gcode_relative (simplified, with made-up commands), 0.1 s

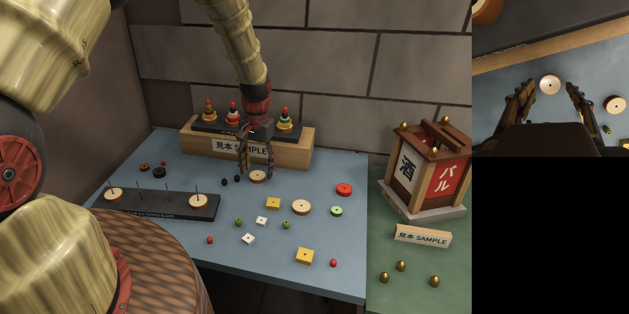R 719 -7 37, 0 0 -100, -15 -99 0, 71. Base. Camera -76 -282 685, 75 32 -58, 36 -93 -5

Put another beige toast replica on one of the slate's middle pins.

G91 G1 X-0.2 Y-0.4 Z-4.1 A0.0 B0.0 C0.0 S48.2
